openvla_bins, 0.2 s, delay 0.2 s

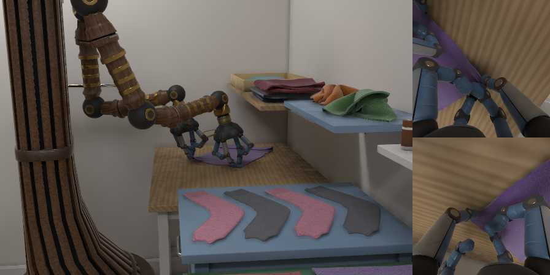R 131 107 2047, 27 96 9, 48 -21 85, 32, tips 0 -24 181, 34 0 132, -1 28 180, -34 0 133. L -72 76 2133, 22 96 17, -42 25 -87, 3, tips 0 13 183, 35 0 132, -1 -10 178, 20 0 144. Camera 1282, -1 -98 -20

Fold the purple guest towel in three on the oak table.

128 128 128 128 128 128 8 128 139 122 128 128 128 128 125 128 128 128 128 128 128 128 128 128 128 0 128 128 128 128 128 128 128 128 128 128 128 128
